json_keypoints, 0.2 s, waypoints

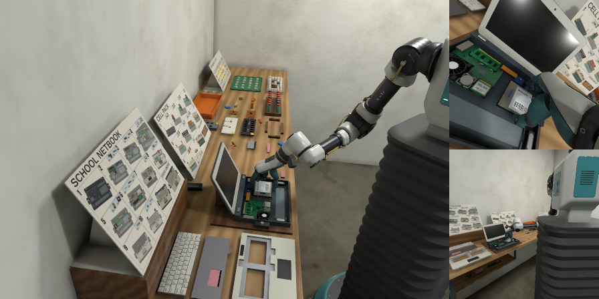R 369 -434 30, 1 0 -100, 69 -72 0, 44, tips 16 7 125, 15 86 125, 6 44 63, -10 43 56, -22 42 51. Base. Camera 1163 308 810, -54 -68 -50, -79 61 3
{"arm": {"points": [368.1, -434.7, 149.9, 347.2, -411.3, 29.8, 391.5, -457.1, 30.0], "thumb": [15.6, 6.6, 124.6], "index": [15.3, 86.1, 125.5], "middle": [6.1, 44.5, 62.9], "ring": [-10.3, 42.8, 56.0], "little": [-22.1, 42.2, 50.6]}, "base": [0.0, 0.0, 0.000]}

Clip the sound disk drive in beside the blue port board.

{"arm": {"points": [368.0, -434.2, 149.6, 346.0, -409.7, 29.5, 392.6, -457.9, 29.8], "thumb": [15.7, 3.3, 124.6], "index": [15.2, 89.3, 125.5], "middle": [6.1, 44.6, 62.9], "ring": [-10.6, 43.1, 56.0], "little": [-21.7, 42.3, 50.4]}, "base": [-0.1, -0.1, 0.000]}
